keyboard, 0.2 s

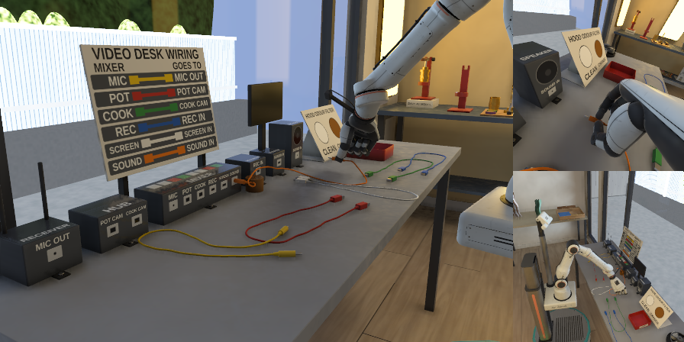R 268 330 1420, -33 93 15, 43 0 90, 0, tips 22 53 155, 26 77 158, 10 64 88, -14 62 79, -31 60 72. Base. Camera 372, 0 25 97, 100 0 0

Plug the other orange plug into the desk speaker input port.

> a27 f4 w33 q6 j1
